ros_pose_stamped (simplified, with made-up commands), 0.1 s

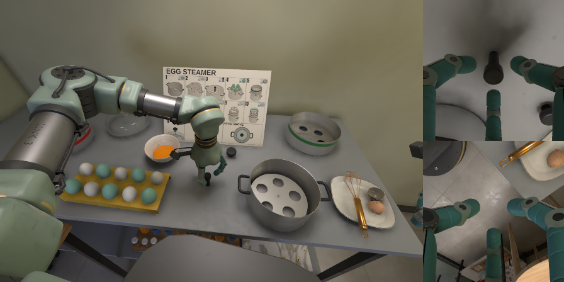R 351 -348 217, 0 0 -100, 41 -91 0, 36, tips 0 -26 146, 22 13 147, -22 13 147. L 452 121 63, -1 0 -100, 54 84 0, 43, tips 0 30 147, 26 -15 146, -26 -15 146. Base. Head 14 44. Camera 106 19 566, 69 17 -70, 24 -97 0
right_pose: {position: {x: 0.3511, y: -0.3479, z: 0.2172}, orientation: {x: -0.978, y: -0.211, z: 0.002, w: 0.001}}
right_gripper: {position: 0.0358}
right_thumb: {thumb_x: 0.0000, thumb_y: -0.0257, thumb_z: 0.1463}
right_index: {index_x: 0.0223, index_y: 0.0133, index_z: 0.1469}
right_middle: {middle_x: -0.0225, middle_y: 0.0132, middle_z: 0.1469}
left_pose: {position: {x: 0.4523, y: 0.1208, z: 0.0626}, orientation: {x: -0.283, y: -0.959, z: 0.001, w: 0.003}}
left_gripper: {position: 0.0434}
left_thumb: {thumb_x: 0.0000, thumb_y: 0.0296, thumb_z: 0.1467}
left_index: {index_x: 0.0258, index_y: -0.0148, index_z: 0.1462}
left_middle: {middle_x: -0.0258, middle_y: -0.0147, middle_z: 0.1461}
base: {forward: 0.0000, left: 0.0000, turn_left: 0.000}
head: {pan: 0.243, tilt: 0.769}

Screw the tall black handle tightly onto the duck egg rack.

right_pose: {position: {x: 0.3508, y: -0.3482, z: 0.2173}, orientation: {x: -0.978, y: -0.211, z: 0.002, w: 0.000}}
right_gripper: {position: 0.0354}
right_thumb: {thumb_x: 0.0000, thumb_y: -0.0255, thumb_z: 0.1462}
right_index: {index_x: 0.0218, index_y: 0.0134, index_z: 0.1461}
right_middle: {middle_x: -0.0219, middle_y: 0.0127, middle_z: 0.1461}
left_pose: {position: {x: 0.4525, y: 0.1208, z: 0.0567}, orientation: {x: -0.283, y: -0.959, z: 0.001, w: 0.002}}
left_gripper: {position: 0.0440}
left_thumb: {thumb_x: 0.0000, thumb_y: 0.0297, thumb_z: 0.1465}
left_index: {index_x: 0.0262, index_y: -0.0148, index_z: 0.1463}
left_middle: {middle_x: -0.0262, middle_y: -0.0148, middle_z: 0.1462}
base: {forward: 0.0000, left: -0.0002, turn_left: 0.000}
